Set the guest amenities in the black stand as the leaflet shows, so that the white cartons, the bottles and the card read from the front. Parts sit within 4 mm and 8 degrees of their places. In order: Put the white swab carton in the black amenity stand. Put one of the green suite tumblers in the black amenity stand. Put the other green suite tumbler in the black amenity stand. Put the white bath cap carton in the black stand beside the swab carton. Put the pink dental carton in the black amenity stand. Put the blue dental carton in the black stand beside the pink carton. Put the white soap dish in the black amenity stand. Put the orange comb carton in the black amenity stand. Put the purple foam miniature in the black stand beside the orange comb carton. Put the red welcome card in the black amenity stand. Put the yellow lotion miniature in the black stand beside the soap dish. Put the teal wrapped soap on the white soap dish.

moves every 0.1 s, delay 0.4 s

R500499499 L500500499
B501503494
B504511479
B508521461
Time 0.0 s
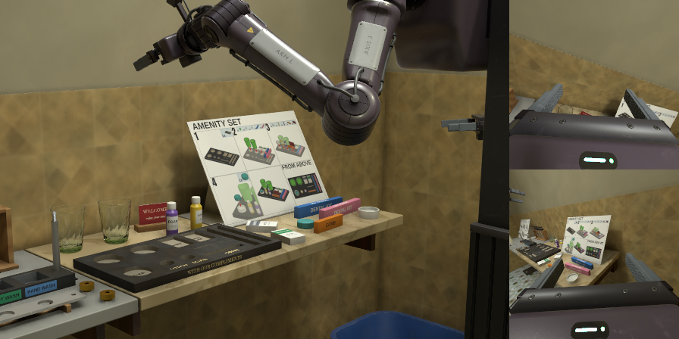C511 R632563758401507510510503599110e705488716 L446512646441529576570471565110e540533563

L497501497 B512527449
B512529448
B510525456
B506516471
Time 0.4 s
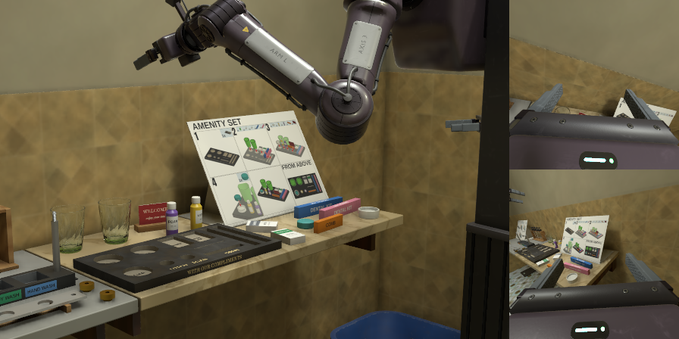C511 R638563755402507518518503598110e706488709 L443511658448529580575472559110e532533566

B503505488
hold
hold
hold
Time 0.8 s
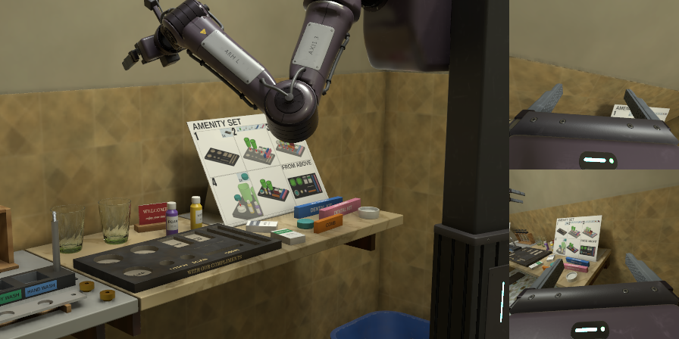C511 R640562748405508529529503596110e705488693 L435513674458529586581471550110e514533574

hold
hold
hold
hold
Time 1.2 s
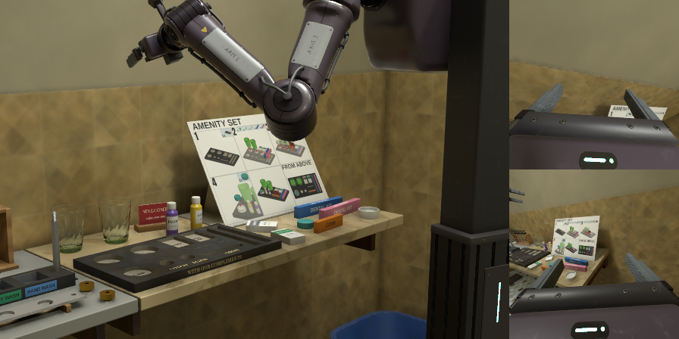C511 R643563749404507529529503596110e705488693 L439512674457529586581471550110e514533574

hold
hold
L506508501498499498462
L511518503496498495500
